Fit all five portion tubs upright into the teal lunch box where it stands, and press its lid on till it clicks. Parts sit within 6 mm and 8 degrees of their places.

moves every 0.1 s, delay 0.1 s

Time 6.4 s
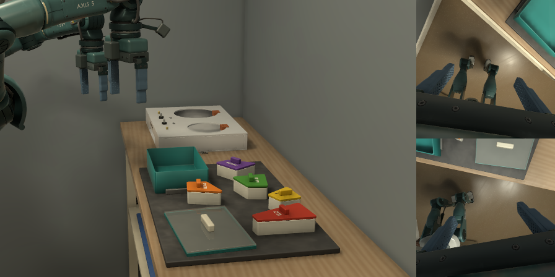C516 R456572587500600499557499418110e398530542 L420592696501600501557500418110e363553742

hold
B500499499
B501496495
B503492490
B505488485
B506484480
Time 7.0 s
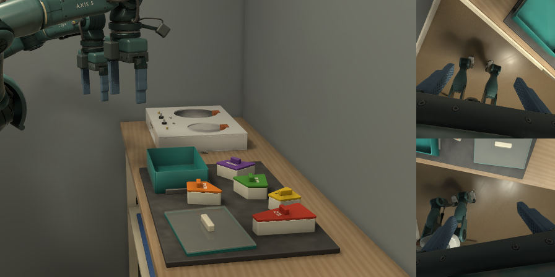C516 R457572585500600499556499417110e398530540 L422592694501600501556500417110e365553741

B507481475
B508478471
B509474467
B510471463
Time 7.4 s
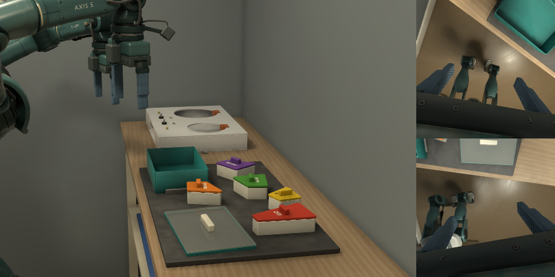C516 R460572569500600499549499413110e398530528 L434592681501600501549500413110e384553731

B511468459
B512466456
B512464454
B513462452
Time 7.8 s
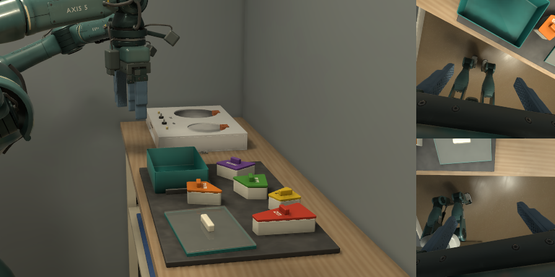C516 R462572549500600499540499408110e396530516 L448592663501600501540500408110e401553719

B513461451
B514460449
B513459448
B513460448
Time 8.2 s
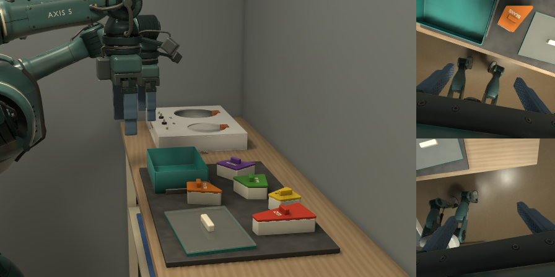C516 R462572521500600499526499403110e392530497 L464593635501600501526500404110e426553698

B513460449
B514460449
B513462451
B512464453
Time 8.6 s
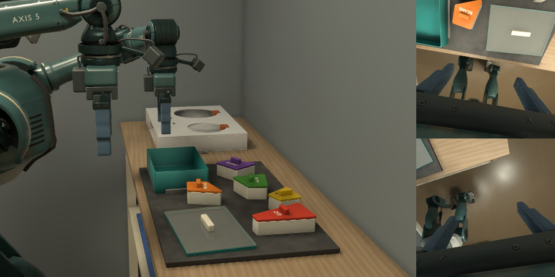C516 R456572488499600499509499400110e382530475 L478593600501600501510500400110e453553666

B512465456
B511467459
B511470462
B510473465
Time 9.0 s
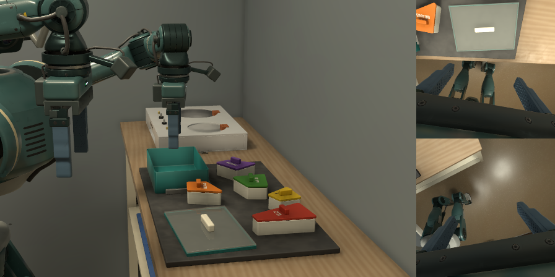C516 R449572466499600499498499400110e375530464 L483593576501600500498500400110e465553647

B509476469
B507479473
B506483478
B505487483
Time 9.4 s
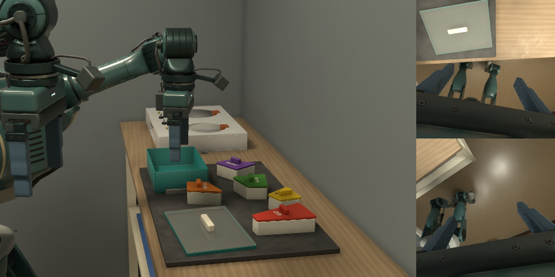C516 R441572448499600500488500401110e366530453 L486593553501600500488501401110e475553625

B503491488
B502494492
hold
hold
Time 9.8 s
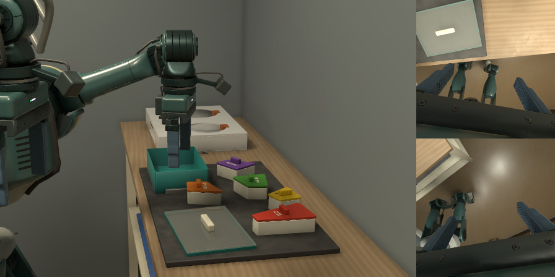C516 R438572443499600500484499401110e364530450 L486592546501600500485500401110e477553620

hold
hold
hold
L502501502500500500460
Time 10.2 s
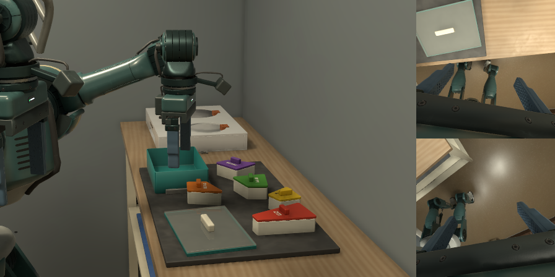C516 R438572443499600499485499401110e364530450 L486592547501600500485500401110e477553620

L505503506500499500460
L512507514500497500460
L520512522500495500460
L529517533500494500460
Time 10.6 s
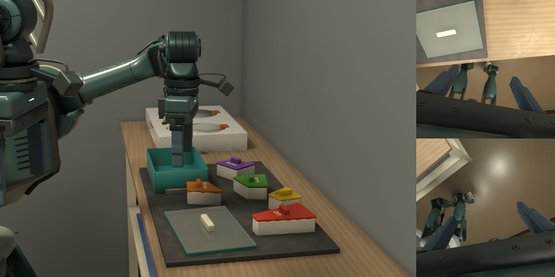C516 R438572443499600499485499401110e364530450 L489594549501600500487500401090e478554622

L536521541500492500460
L540523545500491500460
L541524546500491500464
L540524546500491500500
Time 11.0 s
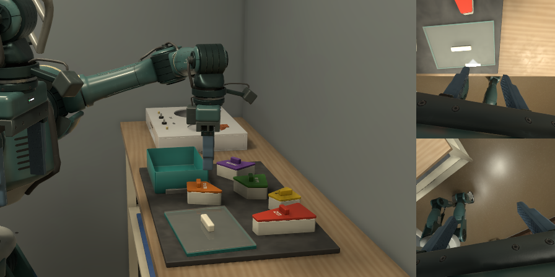C516 R438572443499600499485499401110e364530450 L503602565501600500498500400054e478561635

L541524547500491500500
L541523546500491499500e495511520
L541524546500491499500e496509515
L541524546500491500500
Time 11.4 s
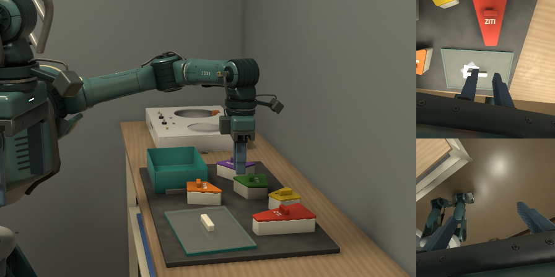C516 R438572443499600499485499401110e364530450 L522613587501600500512500401027e476568647

L541524547500491500500
L540523545500491499500
L538522543501491499500
L533519537501492499500
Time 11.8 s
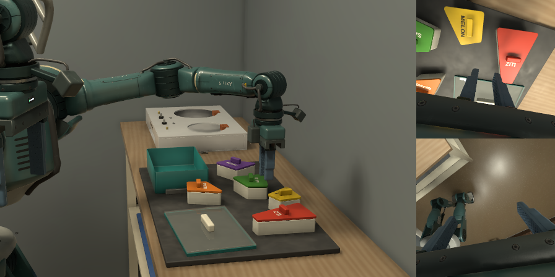C516 R438572443499600499485499401110e364530450 L537622604500600499524499403027e476572648

L526514528500494500500
L516509516500497500500
L509504507
hold
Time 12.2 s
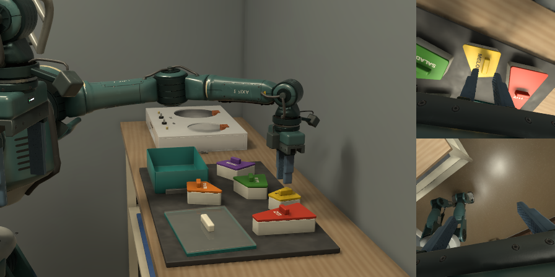C516 R438572443499600499485499401110e364530450 L549629617500600500532500405027e478576643

L501500500
hold
hold
L500505500
L500511500
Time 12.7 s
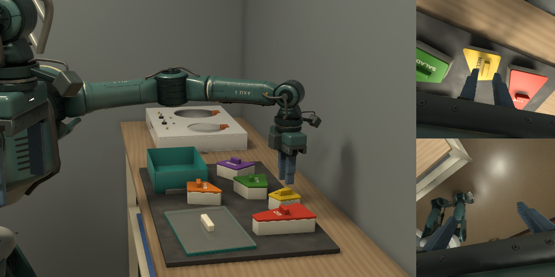C516 R438572443499600499485499401110e364530450 L549629617500600500532500405027e478576643

L500515499
L500514499
L500512500
L500510500
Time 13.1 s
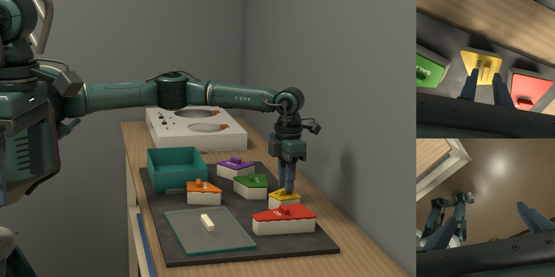C516 R438572443499600499485499401110e364530450 L549634617500600500532500405027e478578643

L500505500
hold
hold
L500500500500499499473
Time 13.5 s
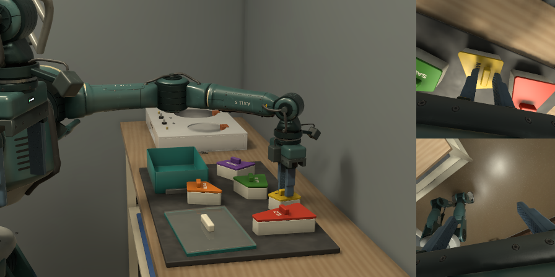C516 R438572443499600499485499401110e364530450 L549637617500600500532500405027e478580643

hold
L500500500500500500500
hold
hold
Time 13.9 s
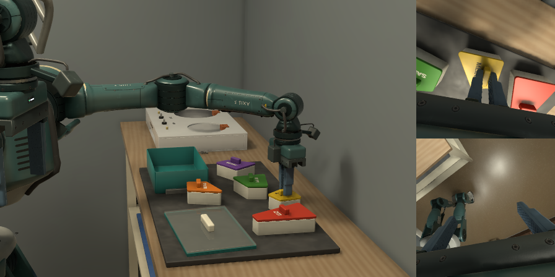C516 R438572443499600499485499401110e364530450 L549637617501600500533500405011e478580643

hold
L500499500
L500495500
L500488500
L498476502500499500500
L495466506500497500500
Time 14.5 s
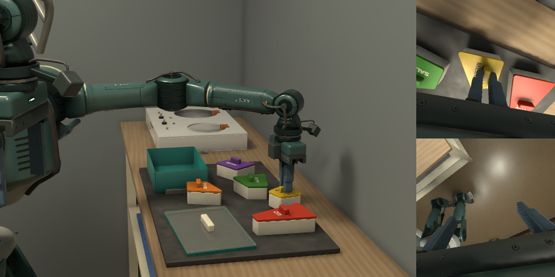C516 R438572443499600499485499401110e364530450 L549632617501600500533500406011e478577643

L488463515500492500500
L479467525500487500500
L470477538500481500500
L463488546500476501500
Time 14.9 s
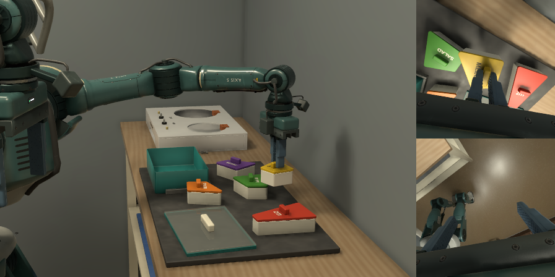C516 R438572443499600500485499401110e364530450 L541619627501600500549500413011e471571657

L459496550500474501500
L458499551500474501500
L457500553500473500500
L458500552500473500500
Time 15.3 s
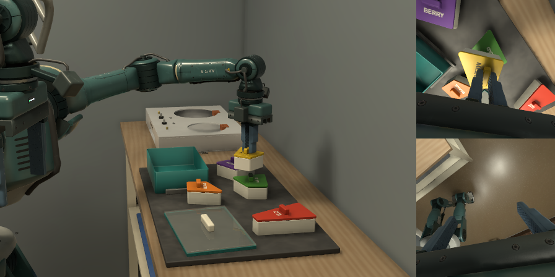C516 R438572443499600500485499401110e364530450 L524618649501600500578499438011e454573677

L457500552500473501500
L458500552500473501500
L458500552500473500500
L458500552500473500500
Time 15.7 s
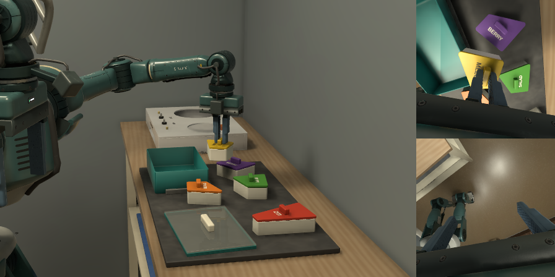C516 R438572443499600500485499401110e364530450 L508618668501600500595499468011e439576688

L459500550500474500500
L461499548500475501500
L467499540500479501500
L475500531500483500500
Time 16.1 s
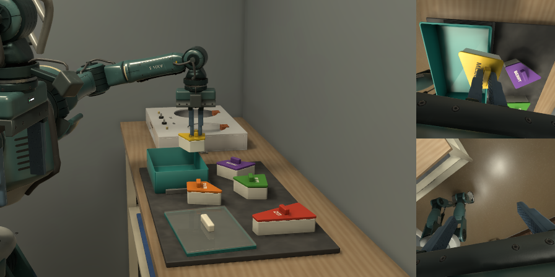C516 R438572443499600499485499401110e364530450 L491618689501600500600499505011e420580694

L485500520500490500500
L493500510500495500500
L497500504
hold
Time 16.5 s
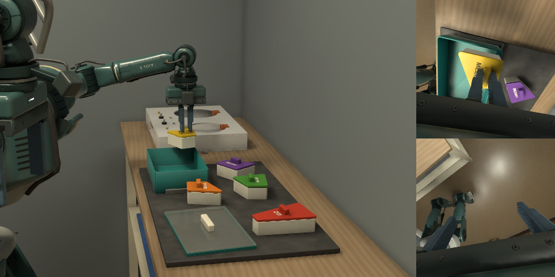C516 R438572443499600499485499401110e364530450 L485618696501600500598499519011e412581696

hold
hold
L501503499
L501507499
L501511500
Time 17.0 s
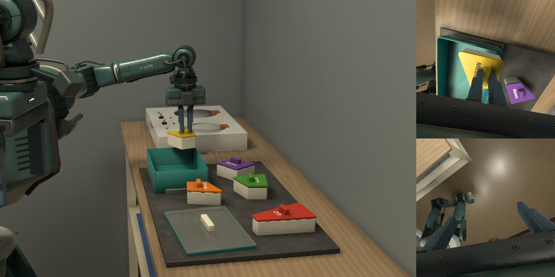C516 R438572443499600499485499401110e364530450 L486619696501600500598499519011e412581696

L500512501
L500513501
L501512501
L501514501
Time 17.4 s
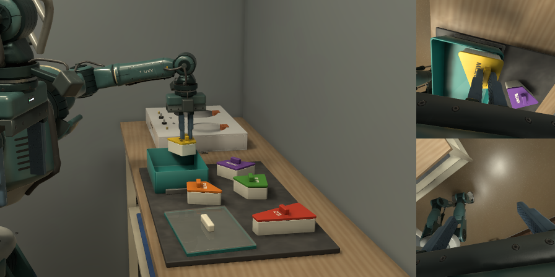C516 R438572443499600499485499401110e364530450 L486624697501600500598499519011e411581696

L500515501e499503499
L500515501e499503499
L500516500e499502499
L500515500e499501500
